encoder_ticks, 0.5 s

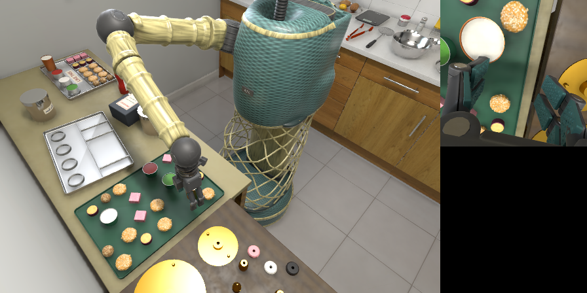R joints 110 12 65 101 107 67 -86, 664 133 117, 0 0 -100, 22 98 0, 77. Torso joints 608. Base. Camera 978 536 938, -50 -44 -74, -68 73 2
3304,2189,2783,3201,3263,2808,1066,77,608,0,0,2048

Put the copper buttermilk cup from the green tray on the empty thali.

3320,2212,2783,3241,3262,2806,1080,77,608,0,0,2048
